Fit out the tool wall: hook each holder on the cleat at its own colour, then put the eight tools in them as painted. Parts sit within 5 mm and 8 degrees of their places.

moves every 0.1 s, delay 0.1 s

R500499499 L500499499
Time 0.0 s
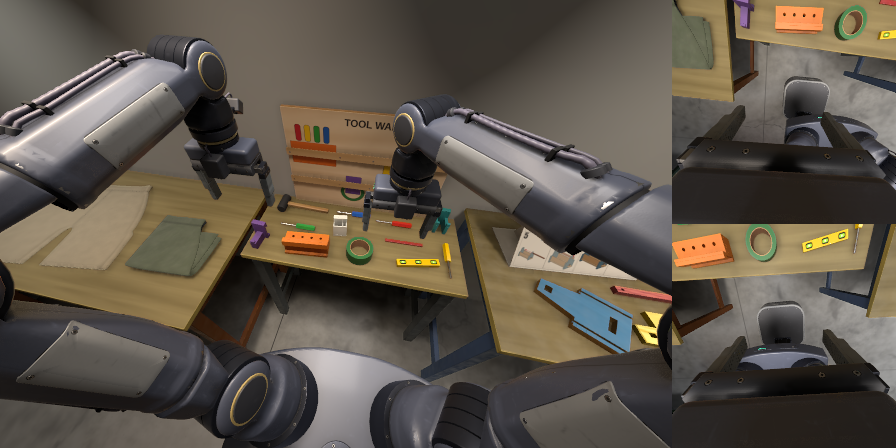C550 R534594323500600500598500483110e566531252 L454581334500600500598500483110e427535261

B504502500
B516506498
R500500500 L500500500 B530511497
B542516496
B550519495
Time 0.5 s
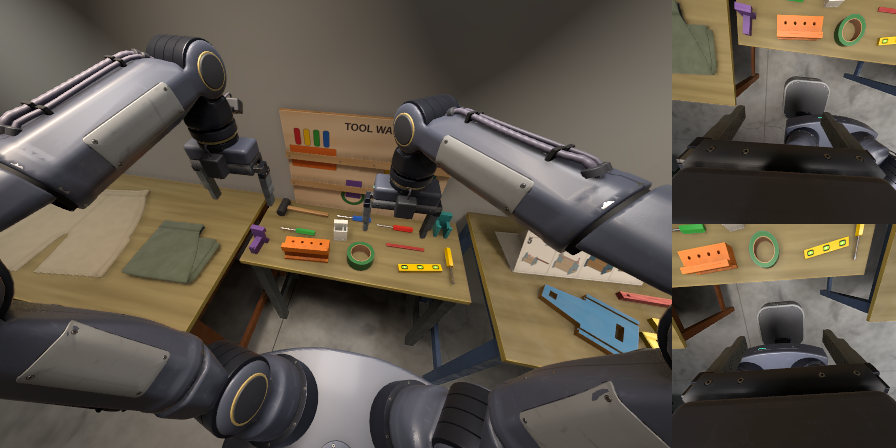C549 R533594324500600500598500483110e566531251 L454580334500600500598500483110e428535260

B552519495
B547518495
B539515496
B526510497
B512504499
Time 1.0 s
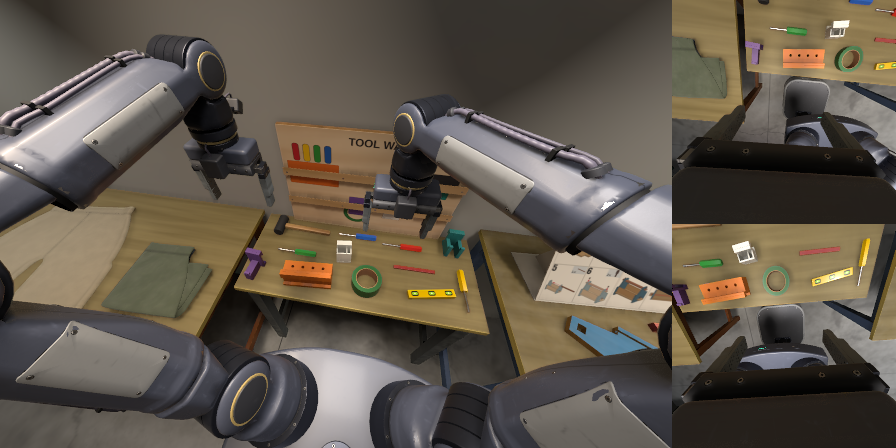C550 R534594323500600500598500482110e566531250 L454581334500600499598500483110e428535260

hold
hold
hold
hold
hold
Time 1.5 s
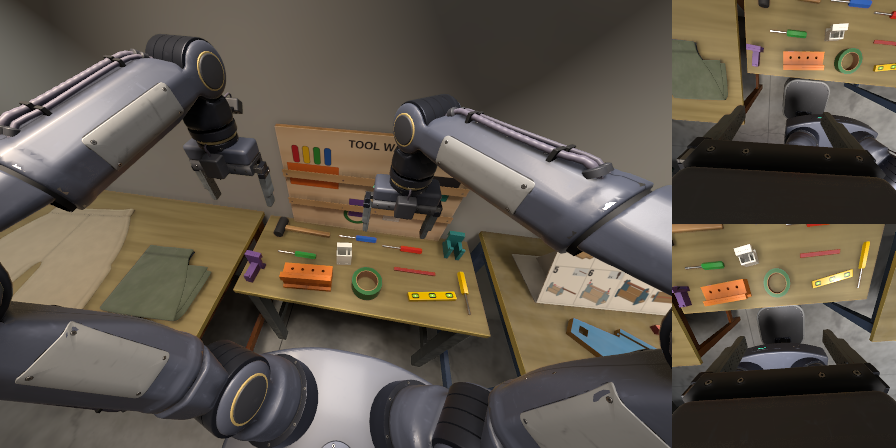C550 R533594323500600500598500483110e566531252 L454580334500600500598500483110e427535261

hold
hold
R498502499500502500460 L498501500
R494506501500505500460 L493504504502501499500
R484516504500512500460 L481512513504504497500
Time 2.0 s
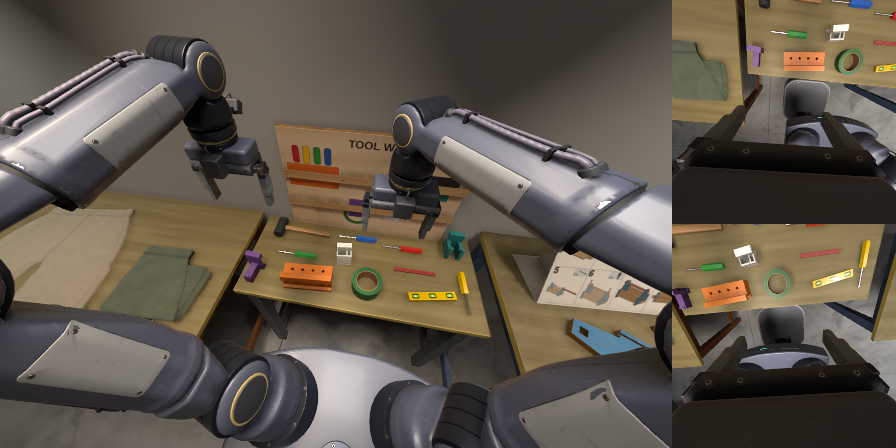C550 R533595324500600500598500480110e565531252 L453581335500600500598500482110e427535262

R474527506500519500500 L469519520506506495500
R464537509500526500460 L459525528508508493500
R457544510500532500460 L452529532509510493500
R454548511501534500466 L454527531509509493500
R454548511501535500500 L463522525508507494500
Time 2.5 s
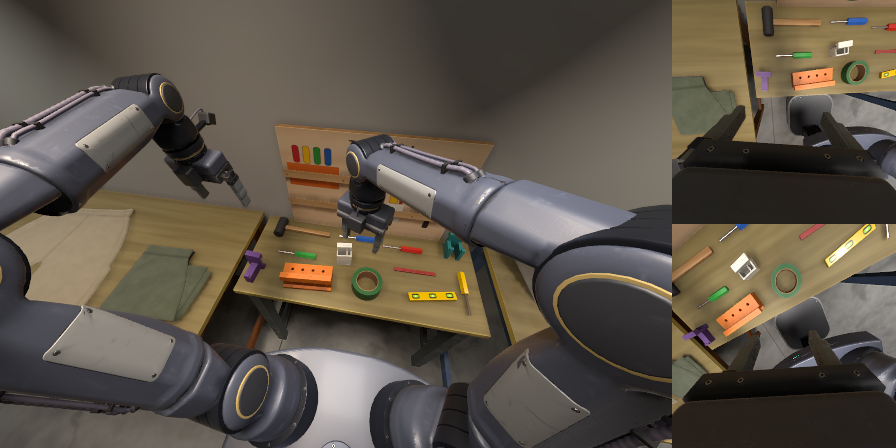C550 R515614328501600499580499439070e552532261 L433594348512599512594492468110e428535262

R454547511501535501500 L476513515506504497500
R455546511501534501500 L489505506503502499500
R454548511501535501500 L498501502
R455546512501534501500
R459545511501531501500
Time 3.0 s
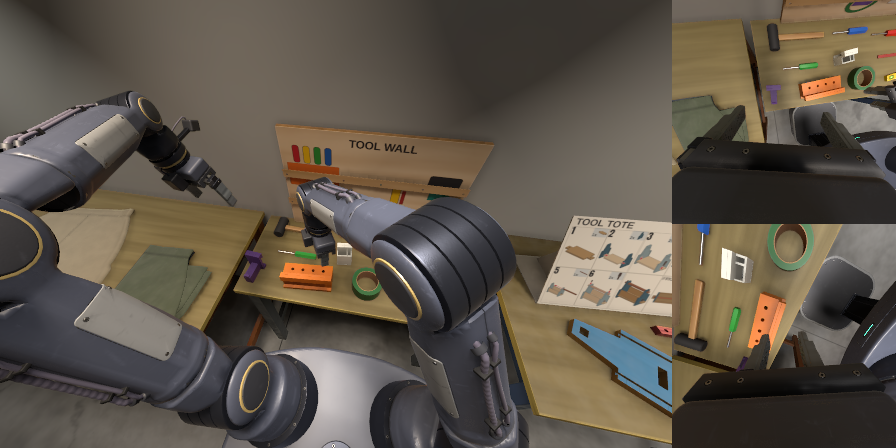C550 R490640335500600500526500403040e525543273 L425599355518597517592490462110e429535268

R465542509500526501500
R476533505500518501500
R487524503501510500500 L501499498
R496512500
R499505499
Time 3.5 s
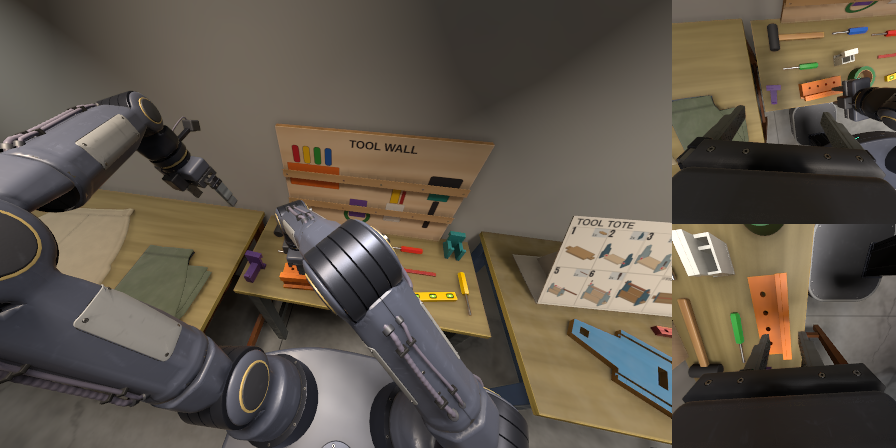C550 R477659339501600500491500400040e507558279 L425599355518597517592490462110e429535267

R500501499500500501500
hold
hold
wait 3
R502498498 L502498498
hold
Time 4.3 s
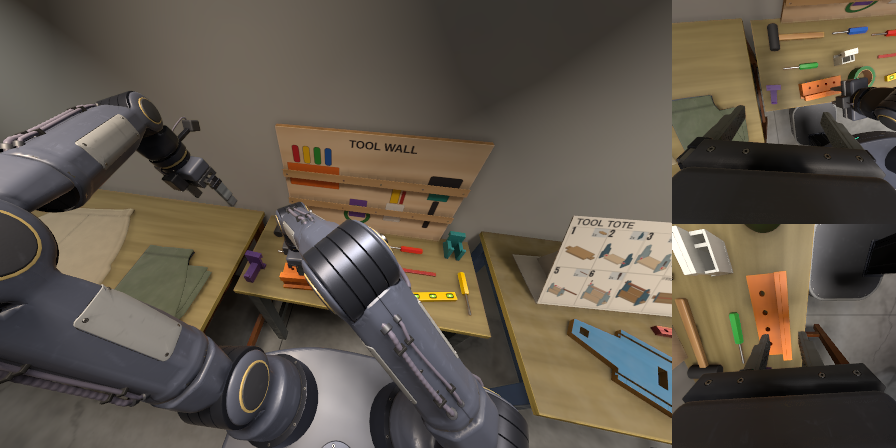C550 R476659339500600500491500400040e507558280 L425599355518597517592490462110e429535268

L502498498
hold
hold
R500503499
R500508499
R501517500
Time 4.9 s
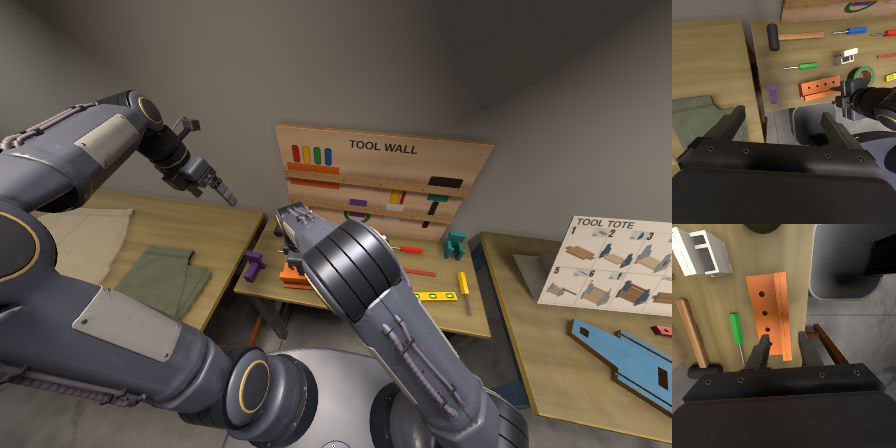C550 R477660339500600500491500400040e507558280 L425599354518597517592490462110e429535267

R501526500
R501531499
R501530499501500500500
R501525499
R500518499 L501499498
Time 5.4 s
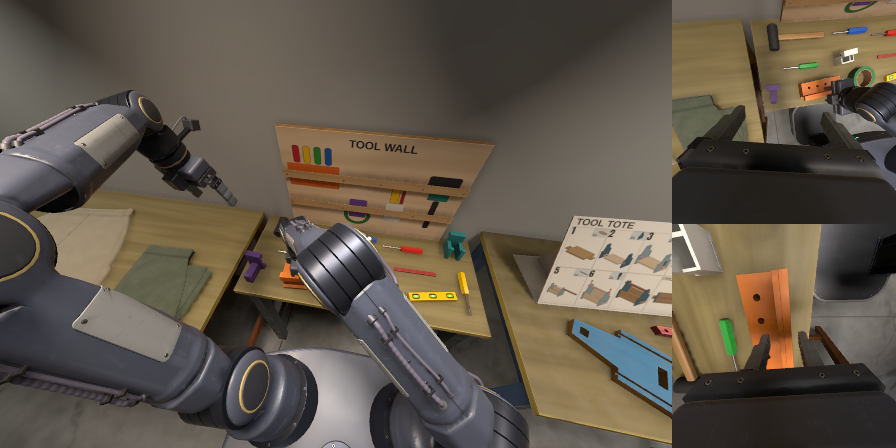C550 R477673339500600500491500400040e503565284 L425599354518597517592490462110e429535267

R500511499
R501504499
R501501499
hold
hold
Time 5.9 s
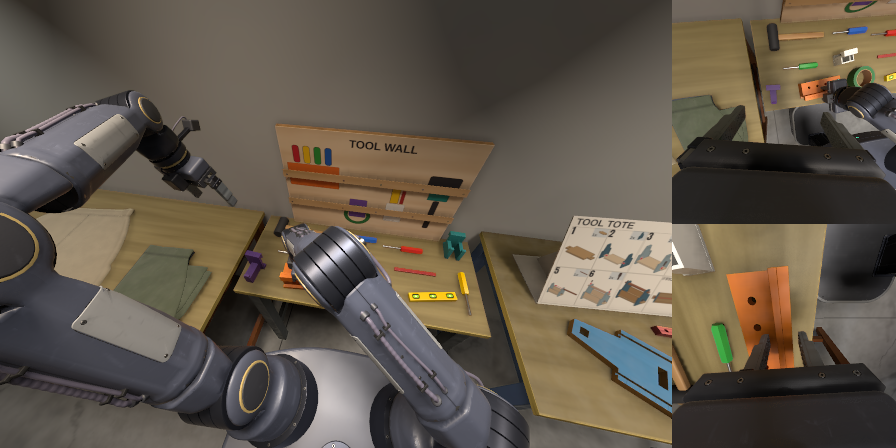C550 R477679339500600500491500400040e502568286 L425599354518597517592490462110e429535267

hold
R501499499500500500460 L501499499500500500460
L501499499500500500460
L501499499500500500460
L501499498500500500460
L501499498500500500460
L501499499501500500460
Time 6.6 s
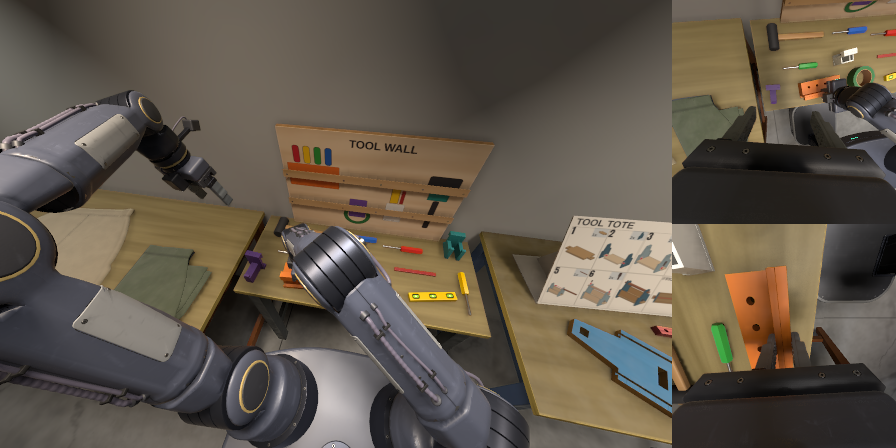C550 R477679339500600500491500400020e502568286 L425599354518597517592490462071e429535267

L501499499501500500466
hold
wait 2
R501498499
R501497499
R501491499
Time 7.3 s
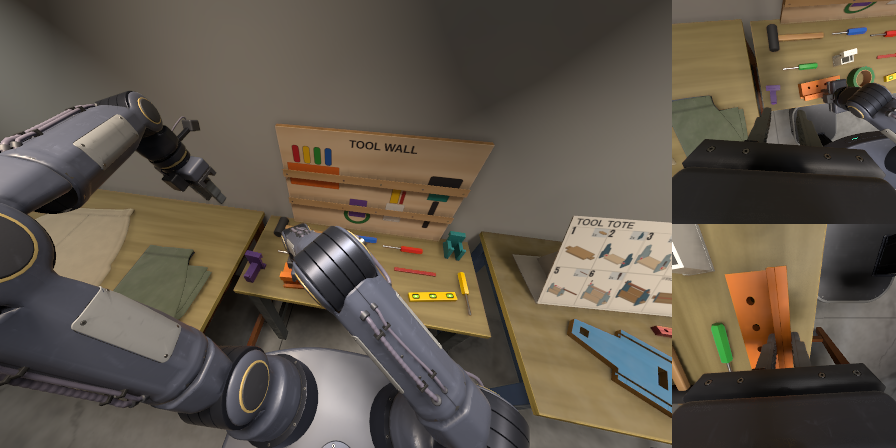C550 R477679339500600500491500400020e502568286 L425599354518597518592490462036e429535267

R501482499501499500500
R504468501502495500500 L503499498499500500500
R509454502503490500500 L506501499499501498500
R514448504504485500500 L516505500498502493500
R519451506506479499500e522471485 L530511499495502487500
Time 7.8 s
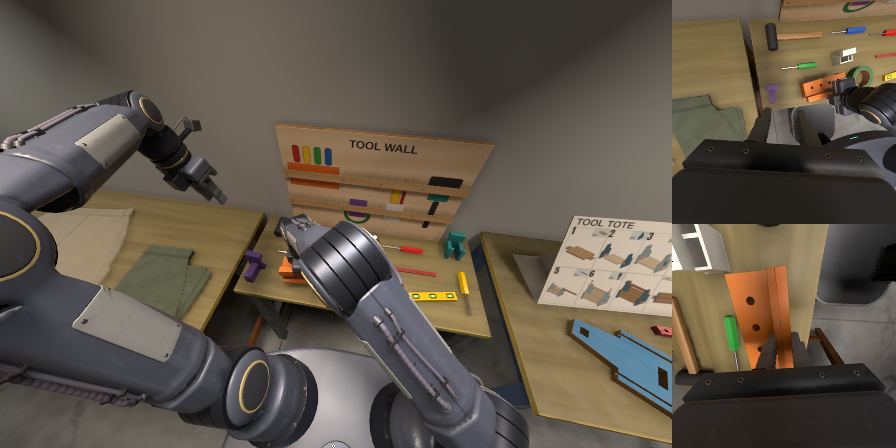C550 R478666340500600503499503400020e506560282 L426599354520597517592488462036e429535267

R523459508507474499500e525474487 L545517500492503481500
R526469508508470499500 L558522501491505475500
R528476509509467499500 L565524501490506471500
R528481509509467499500 L565522501489506470500
R528482509509467498500 L565522501489506470500
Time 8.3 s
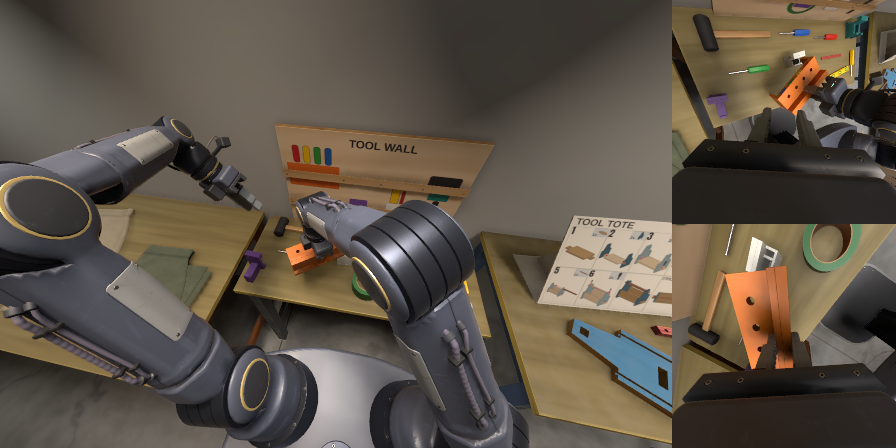C550 R489647344498599514542514410020e522546276 L448608355551586503580455460036e430538280

R528482508510466498500 L565522501489505470500
R528481508510466499500 L561520500490505473500
R527482508509467499500 L554517499492504478500
R527482508509467499500 L544515497494503484500
R526482507509467499500 L532511496497501491500
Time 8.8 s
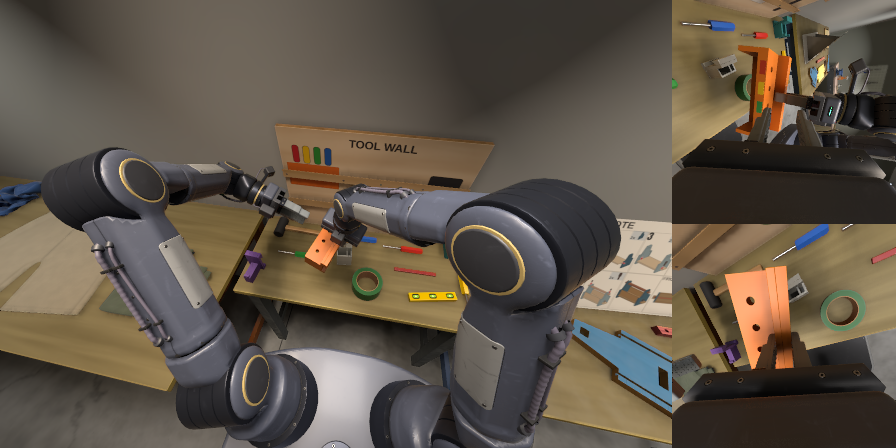C550 R505637349485595527589525462020e545538275 L484621356587544480537413469036e430549304

R524483506508470499500 L520506496
R521485504507473499500 L512503496500500499500
R516489503506481499500
R509494502503490500500 L501500499
R503497500501495500500
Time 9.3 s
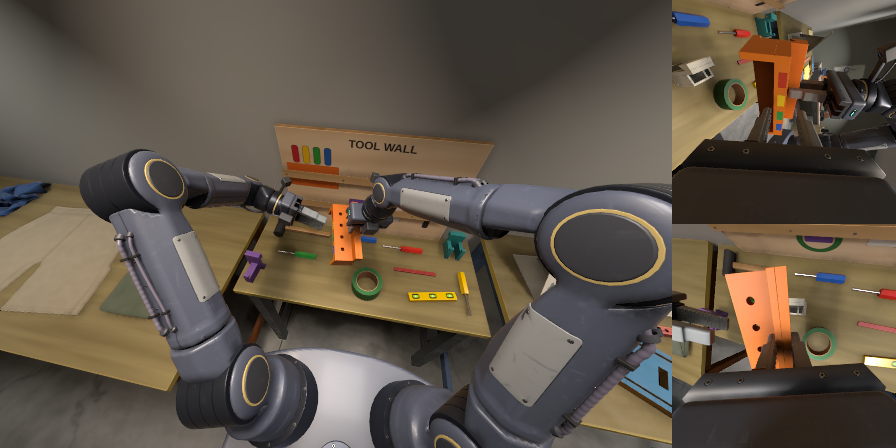C550 R516630353473592529596525512020e564537274 L494624355591536478529409471036e431552309

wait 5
R500499499 L500500499
hold
L500499499
hold
hold
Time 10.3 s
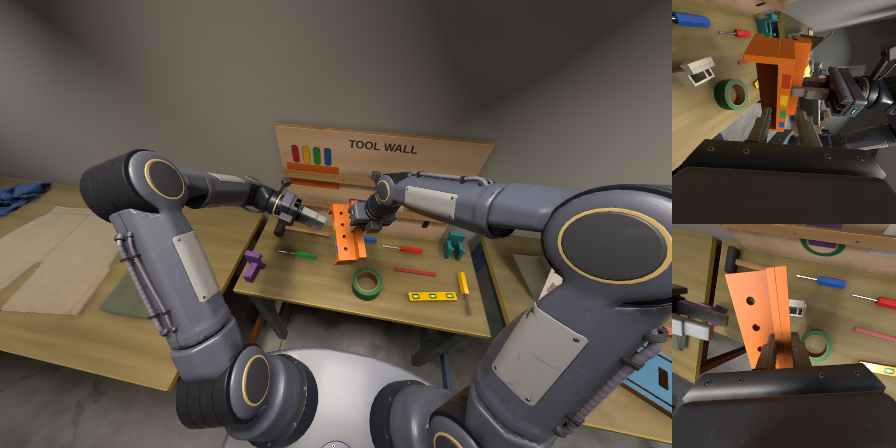C550 R518629353471591529595524519020e565538274 L494625355591536478529409471036e431552309

L502500498
L506502498
L513505496
L519507494
L523508493
L525508493
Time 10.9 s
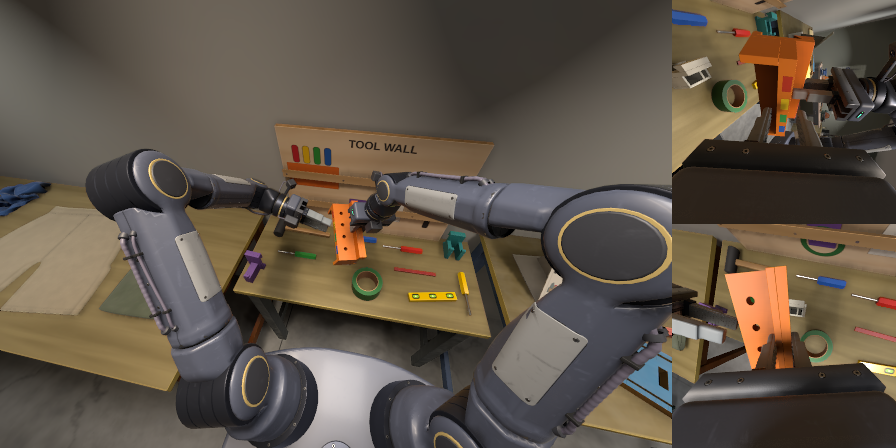C550 R518629353471591529595524519020e565538274 L498627353591536478529409471036e433553310

L521508494
L515505496500500500500
L509502496
L505501497
hold
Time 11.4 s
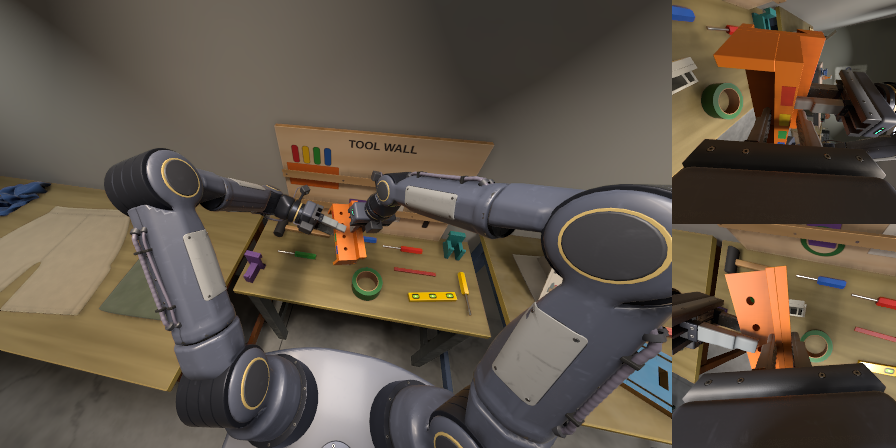C550 R518629353471591529595524519020e565538274 L508630351591536478529409471036e435554312

hold
hold
L500499499500500500464
hold
hold
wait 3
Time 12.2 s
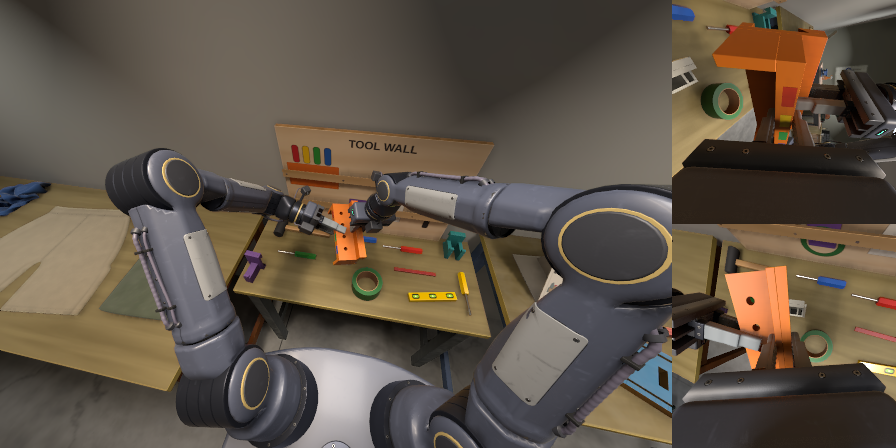C550 R518629353471591529595524519020e566538274 L508631351591536478529409471019e435554313

hold
hold
hold
hold
R500501499501500500511
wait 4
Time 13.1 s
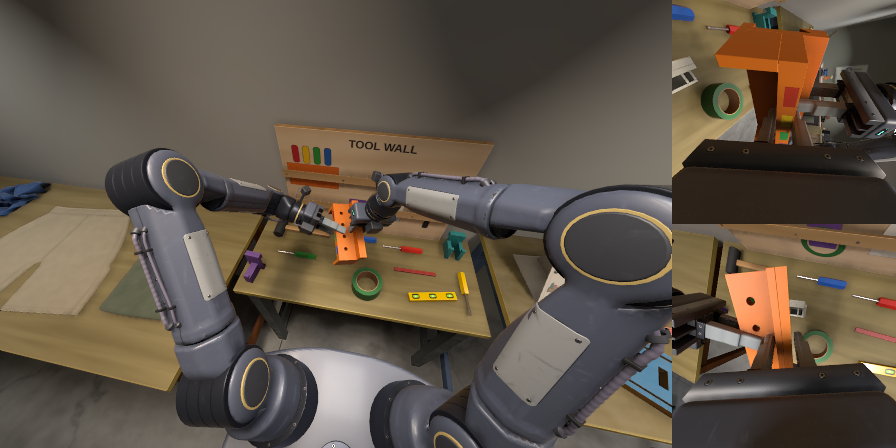C550 R518629353471591529595525519028e566538274 L508631351591536478529409471019e436554312

hold
R501498498
R501497498
R503492497
R505484494
R507478492 L500499500
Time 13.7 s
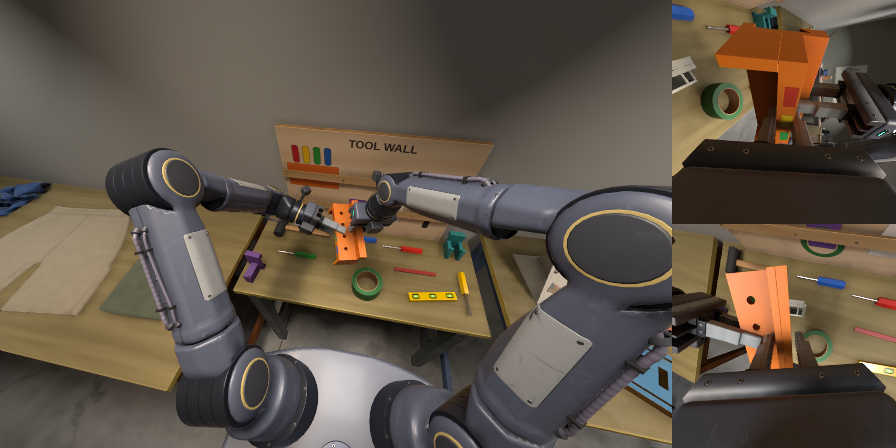C550 R518629353471591529595524519031e566537273 L508631351591536478529409471019e436554312

R508475491 L498498502500498499500
R508477492 L494496508500492497500
R505484494 L490494516499484494500
R503491496 L484491524499477491500e487498493
L478489532498472489500
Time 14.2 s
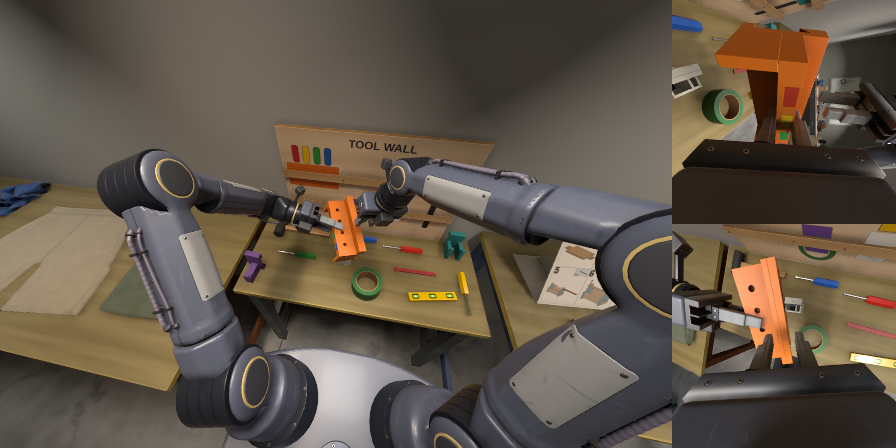C550 R522617349471591530595524519031e570535265 L506630355594532489528407475019e433554311

R499507499500502498500 L475488536498468488500
R495521502501504496500 L474488536498467488500
R491536505503505494500 L472487536499467488500
R487551507504507493500 L471488536499467488500
R485559508504509492500 L471489535498468488500
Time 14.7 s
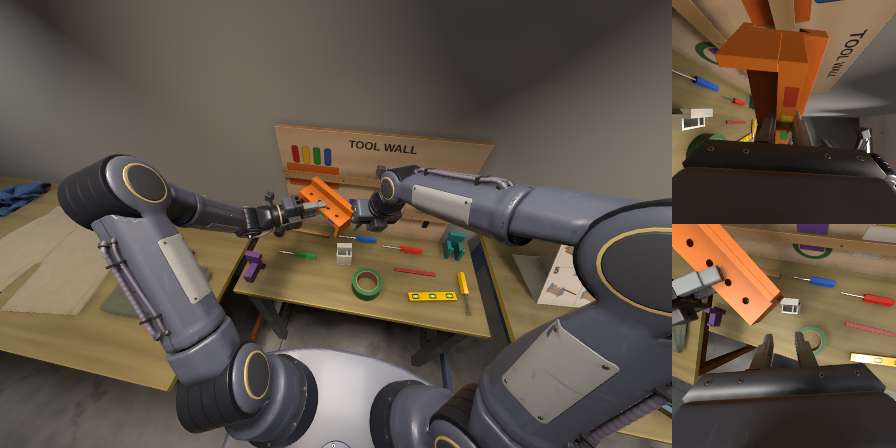C550 R520625350477592532597519515031e565535269 L493624375589512544517402493019e425553306

R484561509504509491500 L473490533498471489500
R485559509505509492500 L480493530499477492500
R487555509505508493500 L489496526500485494500
R491545509503506494500 L497497521500492497500
R495531508502503497500 L502499516501497499500
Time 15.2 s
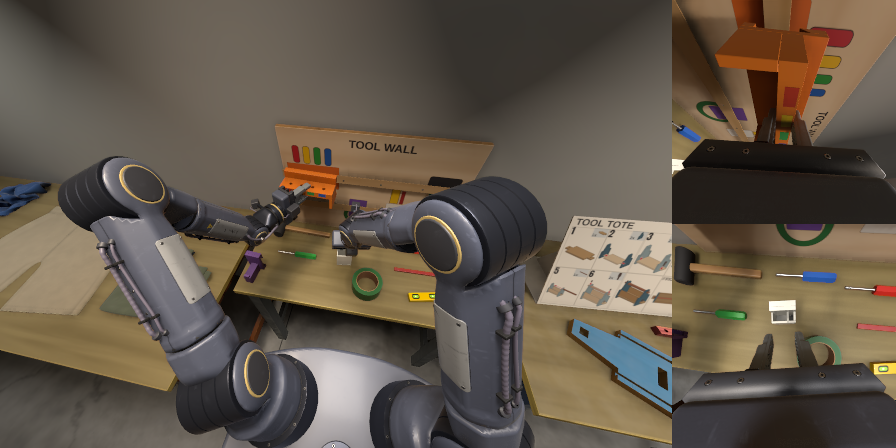C550 R512655355495591540600505501031e533545283 L480621391562501579502400500019e424555308

R499519505502502499500 L504499510
R500509502 L503499505
R500502500500500500500 L501498501
hold
hold
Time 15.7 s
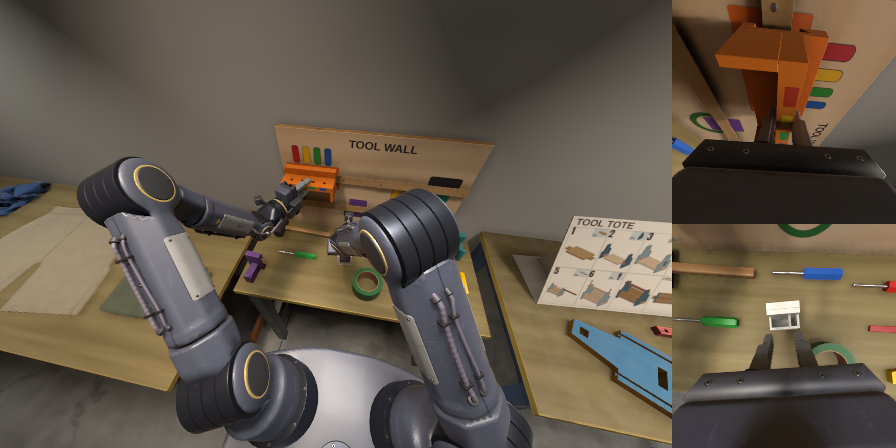C550 R510667358501590543600500496031e523552287 L481621398558500581500400500019e425557310

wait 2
R501500499500500500540 L501499502
R501502500500500500540 L501499505
R501505502500500500540 L502499509500499500500
R501508503500500500540 L503499511
R501510503500500500532 L503501510
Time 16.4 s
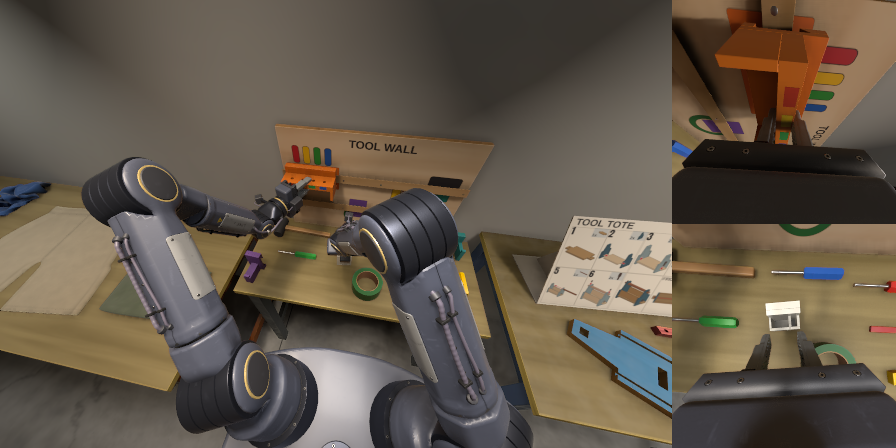C550 R510669359502591542600500496045e523553288 L481621401558500582500400500019e426557312

R501511504 L502503506
R501511504 L501506503
R501511504 L501507501
R501511504 L501505499
R501512505 L501503499
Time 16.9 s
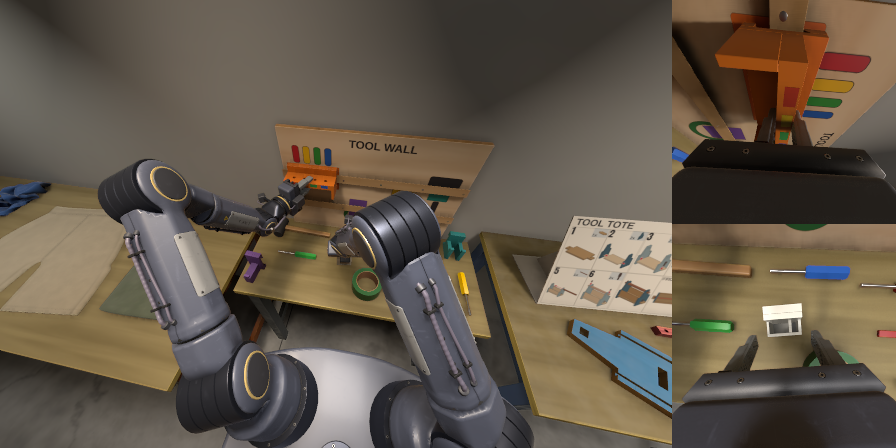C550 R511675362502591542600500496077e521558292 L481624404558500582500400500019e426561315

R501515506
R501518508
R502517508
R501515506
R501510504
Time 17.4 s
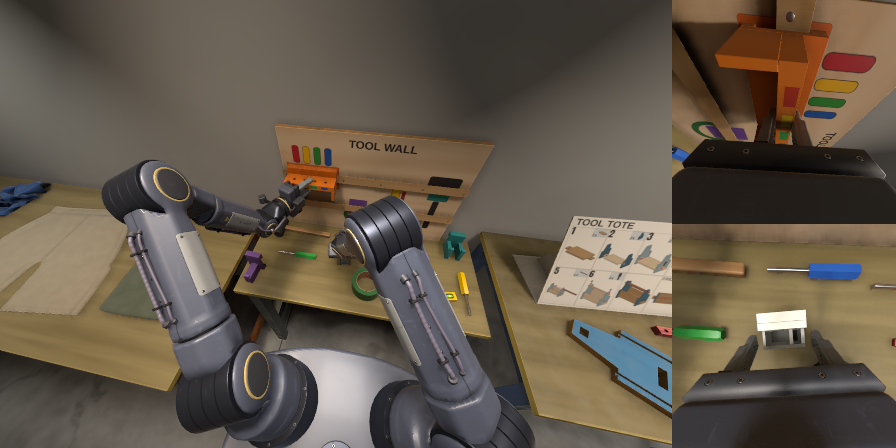C550 R511684366502591542600500496077e520565298 L481625404558500582500400500019e427561316

R501504501
hold
hold
R500499499500500500460 L501499499500500500511
R500499499500500500460
R501499499500500500460
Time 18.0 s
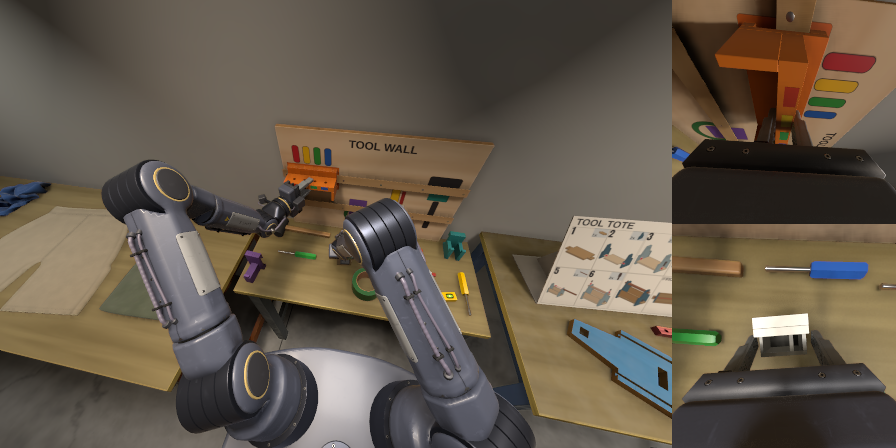C550 R511687367502591542600500496077e519568300 L481625404558500582500400500019e427561316

hold
R501499499500500500460
R500499499500500500460
R500499499500500500490
R500498499500500500490 L500499498
